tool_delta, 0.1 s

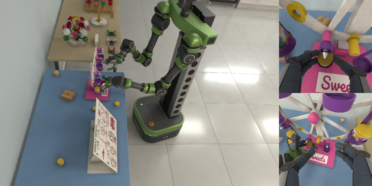R -91 1263 1449, -73 66 -16, -31 -12 94, 51, tips 0 -35 146, 12 33 146, -12 34 147. L -155 1416 1337, -75 66 -9, -8 5 100, 31, tips 0 25 145, 12 -24 146, -12 -24 146. Base. Camera 1495, 9 73 68, 99 -13 0

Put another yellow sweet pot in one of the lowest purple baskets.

R500500500500500500501t500500500i500500500m500500500 L500500500500500500486t500498500i500502500m500502500
